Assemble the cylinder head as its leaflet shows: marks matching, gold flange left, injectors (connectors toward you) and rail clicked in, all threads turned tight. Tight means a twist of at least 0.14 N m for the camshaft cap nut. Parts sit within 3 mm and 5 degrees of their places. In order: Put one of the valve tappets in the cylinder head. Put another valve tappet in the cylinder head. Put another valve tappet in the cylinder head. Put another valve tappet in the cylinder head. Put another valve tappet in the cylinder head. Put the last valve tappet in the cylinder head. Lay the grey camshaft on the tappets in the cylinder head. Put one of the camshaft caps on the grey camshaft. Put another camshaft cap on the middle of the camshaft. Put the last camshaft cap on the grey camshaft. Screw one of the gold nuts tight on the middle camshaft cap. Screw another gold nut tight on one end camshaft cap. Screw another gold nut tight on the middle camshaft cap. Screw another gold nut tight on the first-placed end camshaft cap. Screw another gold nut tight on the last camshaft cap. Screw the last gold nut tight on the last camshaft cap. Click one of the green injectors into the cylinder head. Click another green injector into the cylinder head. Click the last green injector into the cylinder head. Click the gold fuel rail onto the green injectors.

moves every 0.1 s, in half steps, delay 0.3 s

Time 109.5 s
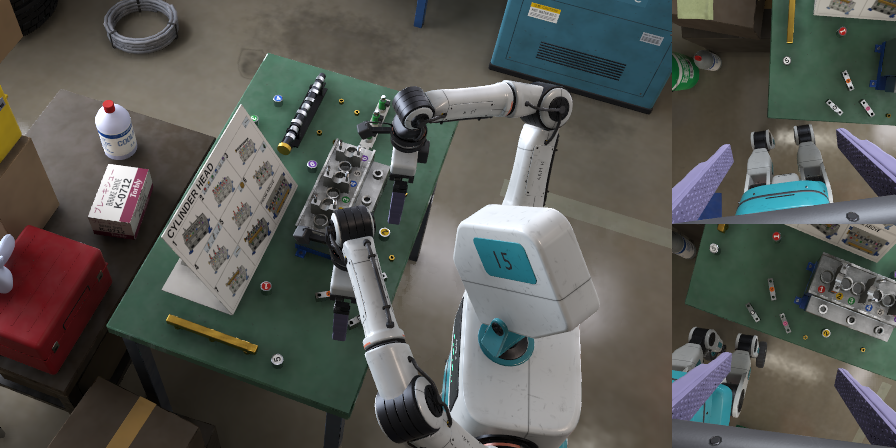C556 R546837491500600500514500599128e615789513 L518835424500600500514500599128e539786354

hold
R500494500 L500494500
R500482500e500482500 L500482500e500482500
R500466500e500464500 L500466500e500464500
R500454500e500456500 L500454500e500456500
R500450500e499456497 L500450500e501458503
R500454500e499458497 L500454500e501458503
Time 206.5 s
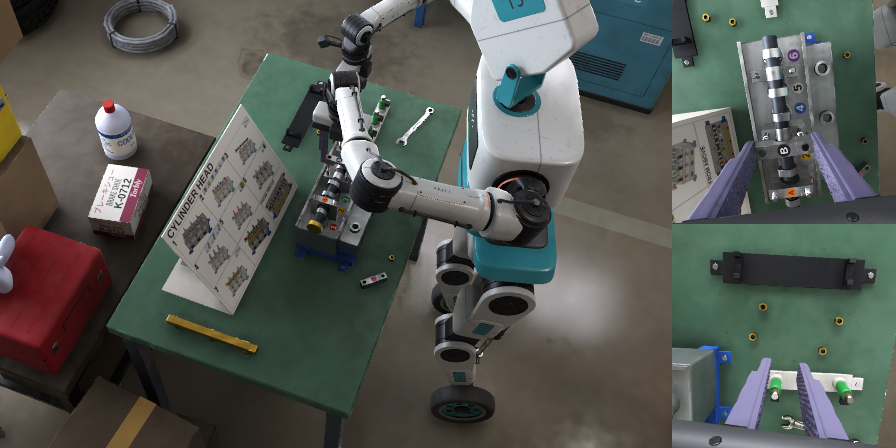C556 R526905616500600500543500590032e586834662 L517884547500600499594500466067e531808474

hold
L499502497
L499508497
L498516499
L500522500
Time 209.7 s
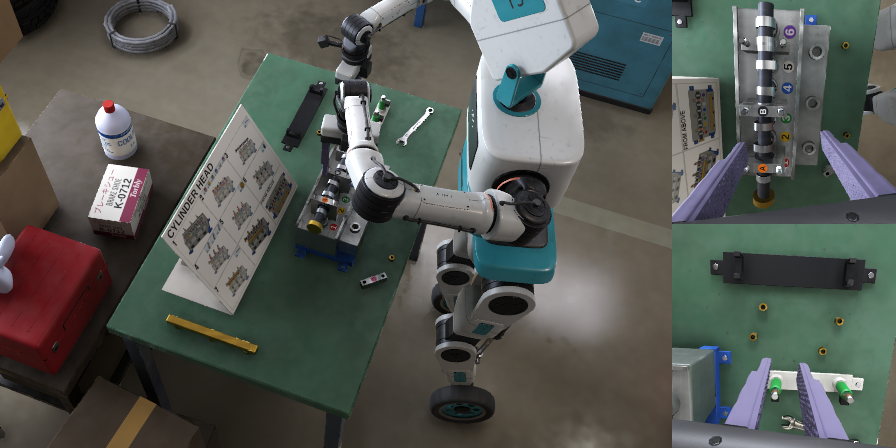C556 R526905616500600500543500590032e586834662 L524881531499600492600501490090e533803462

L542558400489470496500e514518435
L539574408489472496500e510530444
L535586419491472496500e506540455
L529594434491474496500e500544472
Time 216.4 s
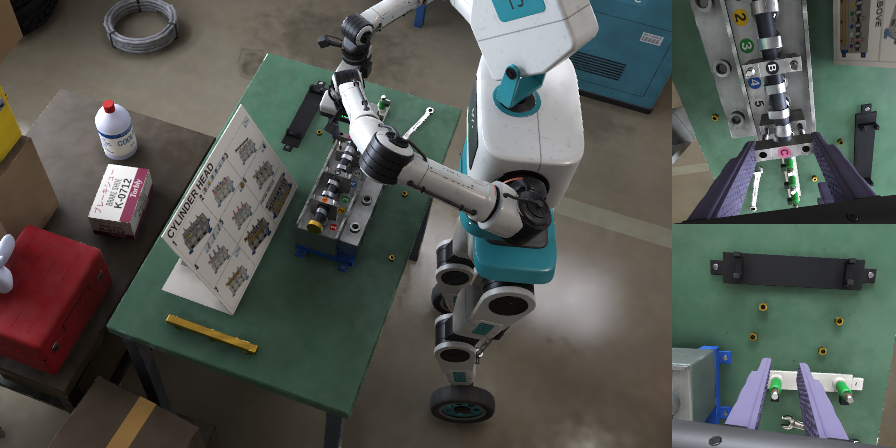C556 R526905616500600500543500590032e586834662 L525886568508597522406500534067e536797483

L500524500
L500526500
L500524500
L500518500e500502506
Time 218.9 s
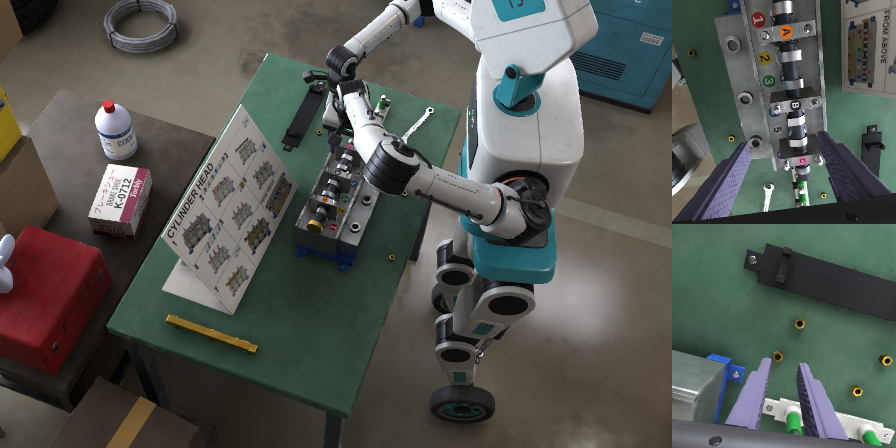C556 R517924604501600501520499598032e572842652 L526882547505599517406499534066e539789467

R500506500 L509530369491500501500e529502406
L508536371491500501500
L510544371491500501500e531538402
L509550375490500503500e530570392
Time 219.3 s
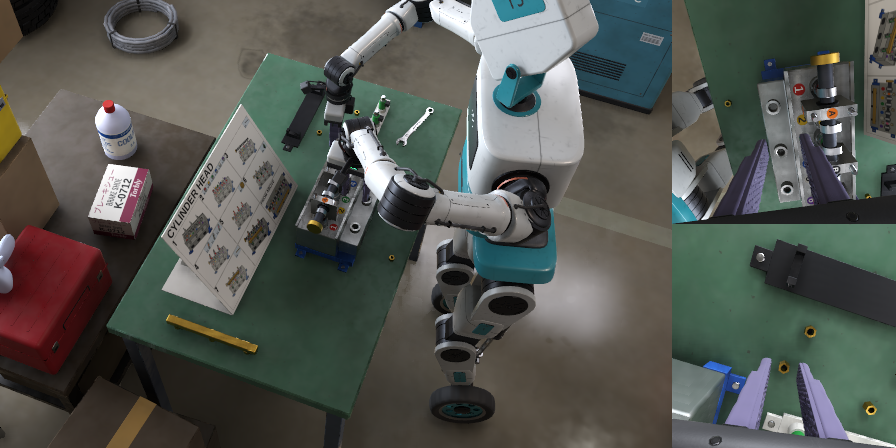C556 R517929604500600500518500598032e572844652 L528886518503599512406499534032e545787445

L509554381490502503500e535596391
L506552393490500503500e540586412
L505546412491500501500e539566436
L504536438491500501500e528546459
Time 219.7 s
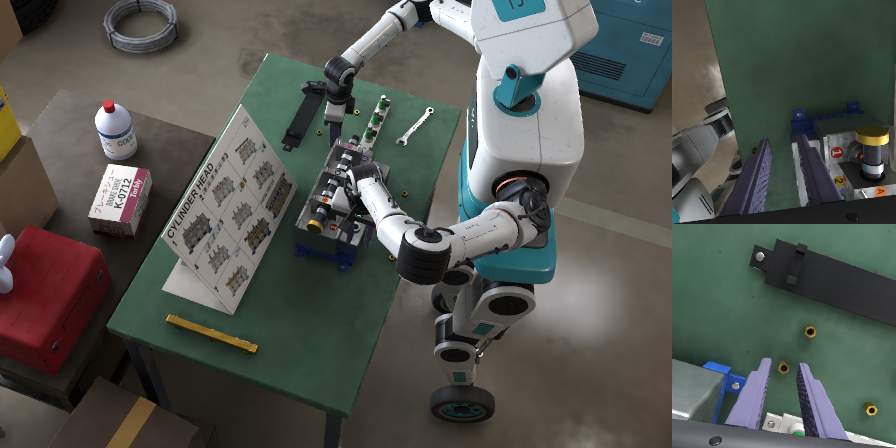C556 R517929604500600500518500598032e572844652 L530898488501600506406499534032e553801421

L502526460491500501500
L501514481
L498504493497500501500
hold
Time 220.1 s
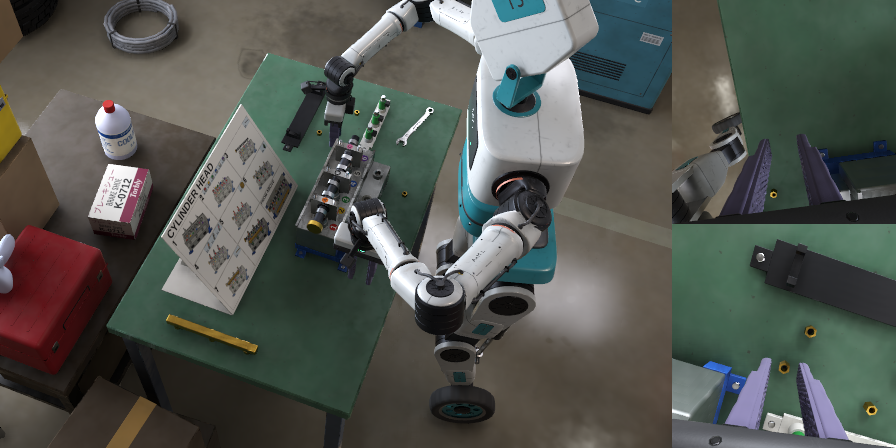C556 R517929604500600500518500598032e572844652 L531904477500600501406500534032e559812411

hold
L500500500
R500504500500498500500
R500510500500494500500
R503514499
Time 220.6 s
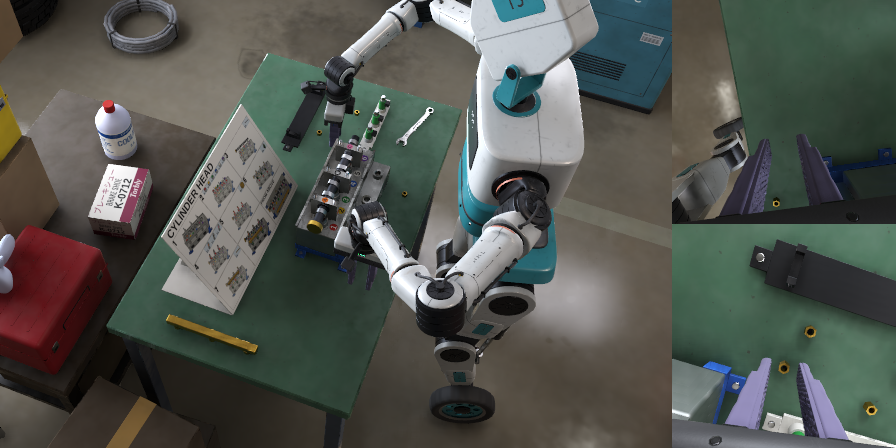C556 R517929604500600500518500598032e572844652 L531905476500600500406500534032e559812411

R502510501500498500500
R500506500
R500504500
R500504500
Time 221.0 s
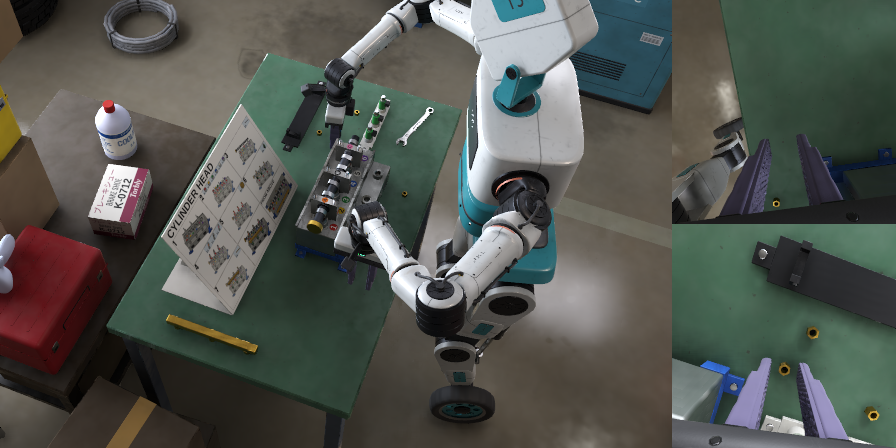C556 R517931604500600500515500599032e572845651 L531905476500600500406500534032e559812411

hold
hold
R500500500500500500468
hold
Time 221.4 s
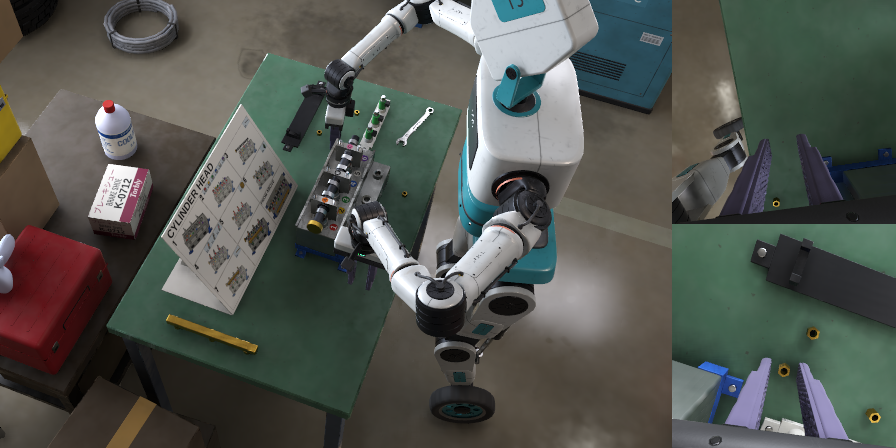C556 R517932604500600500515500599032e572845651 L531905476500600500406500534032e559812411

hold
hold
hold
hold
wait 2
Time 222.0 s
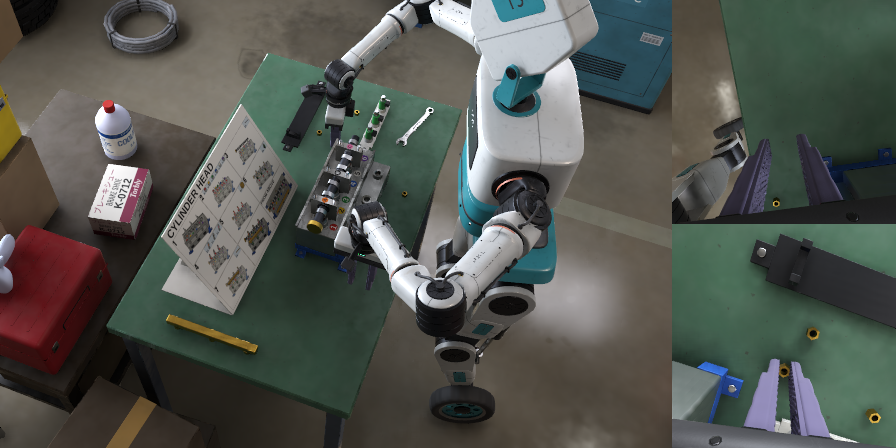C556 R517932604500600500515500599012e572845651 L531905476500600500406500534032e559812411

R500486500
R501466498500498500500
R499436497500492500500
R500410494500486500500
R501392485501476498500
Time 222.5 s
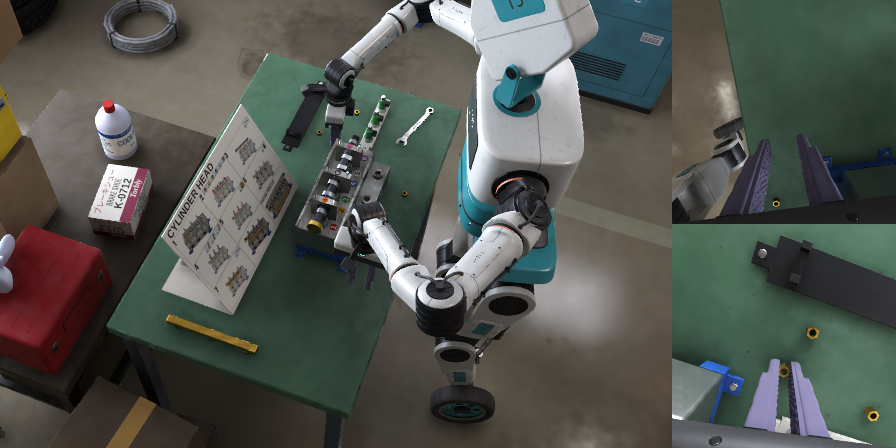C556 R517928604500600500515500599012e572844652 L531905476500600500406500534032e559812411

R504386474501464498500
R505390459501454498500
R506400445501450498500
R505410431501448498500
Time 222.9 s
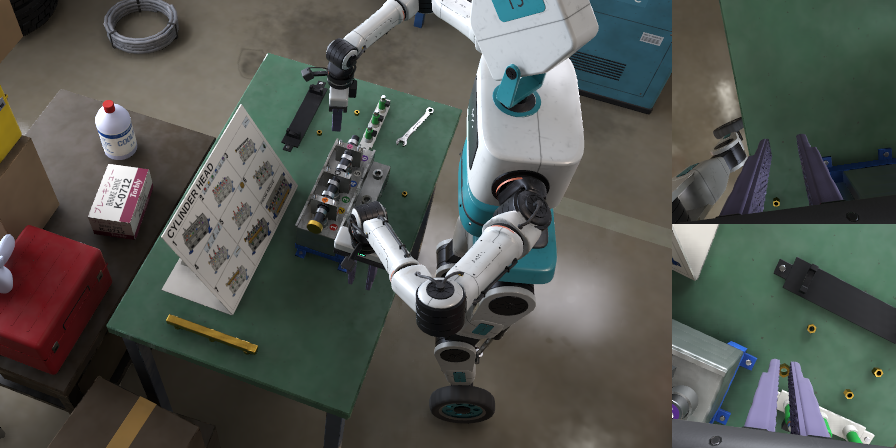C556 R517906600499600500497500600012e571836653 L531905476500600500406500534032e559812411

R507420419500448500500
R509436407500450500500
R510448395500452500500e443470436 Le500498500
R511466387498458499500e443472425
